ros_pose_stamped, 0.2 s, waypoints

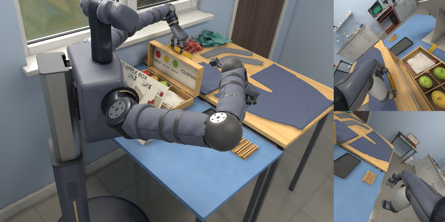R 508 -196 370, 0 0 -100, 97 24 0, 44, tips 15 18 125, 24 76 125, 6 76 125, -10 40 66, -21 39 60. L 579 517 243, 0 0 -100, -35 94 0, 28, tips 15 -17 124, 15 -76 125, 6 -43 65, -10 -41 58, -21 -41 52. Base. Camera -154 -977 1061, 34 72 -60, 92 -38 7
right_pose: {position: {x: 0.5081, y: -0.1956, z: 0.3695}, orientation: {x: -0.615, y: -0.789, z: 0.000, w: 0.003}}
right_gripper: {position: 0.0436}
right_thumb: {thumb_x: 0.0150, thumb_y: 0.0175, thumb_z: 0.1246}
right_index: {index_x: 0.0239, index_y: 0.0758, index_z: 0.1254}
right_middle: {middle_x: 0.0065, middle_y: 0.0763, middle_z: 0.1251}
right_ring: {ring_x: -0.0097, ring_y: 0.0402, ring_z: 0.0663}
right_little: {little_x: -0.0215, little_y: 0.0387, little_z: 0.0599}
left_pose: {position: {x: 0.5794, y: 0.5166, z: 0.2433}, orientation: {x: -0.180, y: 0.984, z: -0.002, w: 0.001}}
left_gripper: {position: 0.0276}
left_thumb: {thumb_x: 0.0148, thumb_y: -0.0172, thumb_z: 0.1241}
left_index: {index_x: 0.0154, index_y: -0.0764, index_z: 0.1255}
left_middle: {middle_x: 0.0064, middle_y: -0.0433, middle_z: 0.0646}
left_ring: {ring_x: -0.0095, ring_y: -0.0407, ring_z: 0.0577}
left_little: {little_x: -0.0215, little_y: -0.0405, little_z: 0.0521}
base: {forward: 0.0000, left: 0.0000, turn_left: 0.000}

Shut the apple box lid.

right_pose: {position: {x: 0.5079, y: -0.1958, z: 0.3696}, orientation: {x: -0.614, y: -0.789, z: 0.000, w: 0.002}}
right_gripper: {position: 0.0432}
right_thumb: {thumb_x: 0.0151, thumb_y: 0.0167, thumb_z: 0.1239}
right_index: {index_x: 0.0239, index_y: 0.0763, index_z: 0.1246}
right_middle: {middle_x: 0.0064, middle_y: 0.0763, middle_z: 0.1249}
right_ring: {ring_x: -0.0097, ring_y: 0.0402, ring_z: 0.0664}
right_little: {little_x: -0.0214, little_y: 0.0391, little_z: 0.0593}
left_pose: {position: {x: 0.5485, y: 0.5053, z: 0.2472}, orientation: {x: -0.179, y: 0.984, z: -0.003, w: 0.000}}
left_gripper: {position: 0.0135}
left_thumb: {thumb_x: 0.0158, thumb_y: -0.0372, thumb_z: 0.1201}
left_index: {index_x: 0.0170, index_y: -0.0558, index_z: 0.1206}
left_middle: {middle_x: 0.0064, middle_y: -0.0443, middle_z: 0.0626}
left_ring: {ring_x: -0.0096, ring_y: -0.0410, ring_z: 0.0574}
left_little: {little_x: -0.0212, little_y: -0.0407, little_z: 0.0518}
base: {forward: 0.0001, left: 0.0000, turn_left: -0.001}
